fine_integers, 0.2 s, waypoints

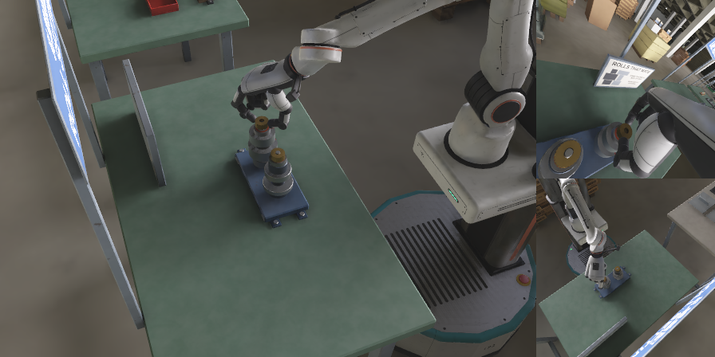R 623 -149 163, 0 0 -100, 71 -71 0, 17, tips 24 40 155, 25 92 157, 9 64 89, -14 61 79, -32 59 72. Base. Camera 934 808 1111, -21 -62 -76, -94 34 -2
62285,-14852,16298,-29018,-12017,18,1690,2354,3969,15491,2486,9198,15673,929,6379,8884,-1366,6111,7920,-3231,5930,7181,0,0,0

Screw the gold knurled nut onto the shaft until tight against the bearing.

61879,-14455,17618,-29027,-12021,35,1936,2356,3852,15477,2508,9345,15618,926,6325,8912,-1438,6089,7924,-3227,5933,7186,-5,-4,-1
